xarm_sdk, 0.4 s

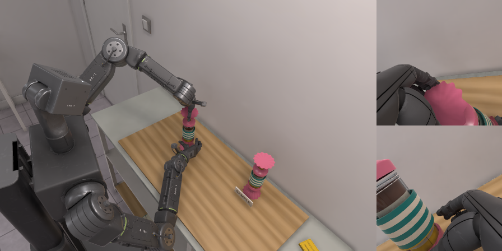R 558 136 86, 27 92 -30, 96 -28 0, 73, tips 12 -5 105, 17 80 107, 4 83 105, -11 84 103, -23 83 88. L 570 161 247, 1 -3 -100, -61 -79 2, 75, tips 12 4 105, 18 -85 106, 3 -83 105, -10 -80 102, -24 -82 89. Base. Camera 134 -605 1016, 35 63 -69, 89 -45 4
right.set_servo_cartesian([557.8, 136.1, 86.2, -179.9, -72.7, 73.6])
right.set_gripper_position(774)
right.move_thumb(12.4, -4.8, 104.6)
right.move_index(17.4, 79.6, 107.0)
right.move_middle(3.6, 82.7, 105.3)
right.move_ring(-10.8, 83.7, 102.5)
right.move_little(-23.1, 83.2, 88.3)
left.set_servo_cartesian([570.3, 160.7, 247.3, 179.1, -1.2, -37.6])
left.set_gripper_position(793)
left.move_thumb(12.4, 4.1, 104.8)
left.move_index(17.8, -84.5, 105.6)
left.move_middle(2.9, -82.9, 105.4)
left.move_ring(-10.4, -80.5, 101.9)
left.move_little(-23.5, -82.0, 89.0)
base.move(0.0, 0.0, 0.0)

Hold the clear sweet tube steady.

right.set_servo_cartesian([565.3, 161.7, 78.3, -179.8, -72.6, 73.4])
right.set_gripper_position(751)
right.move_thumb(12.6, -1.6, 104.1)
right.move_index(17.4, 87.5, 105.0)
right.move_middle(3.6, 74.7, 105.3)
right.move_ring(-10.8, 77.3, 102.5)
right.move_little(-23.1, 76.9, 91.4)
left.set_servo_cartesian([568.8, 159.5, 239.8, 179.0, -1.2, -51.6])
left.set_gripper_position(631)
left.move_thumb(12.7, -6.7, 105.6)
left.move_index(17.6, -76.4, 107.2)
left.move_middle(2.9, -83.4, 105.2)
left.move_ring(-10.2, -79.4, 102.0)
left.move_little(-23.5, -82.3, 89.1)
base.move(0.0, -0.1, 0.0)
